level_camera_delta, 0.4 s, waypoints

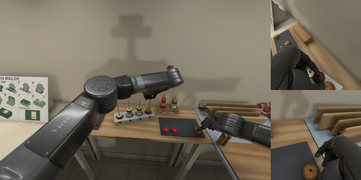R 367 488 379, -23 94 25, 74 0 67, 35, tips 15 12 124, 15 81 126, 6 44 74, -10 41 66, -21 39 59. L 89 375 513, 10 94 33, 95 0 -31, 11, tips 15 -28 125, 15 -64 125, 6 -44 67, -10 -41 60, -21 -40 54. Base. Camera 549, 0 54 84, 100 0 0

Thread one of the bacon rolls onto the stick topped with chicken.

R500500500500500500500t500500500i500500500m500500499r500500500l500500500 L500519502501499500489t500495499i500505499m500500500r500500500l500500500 B500501500
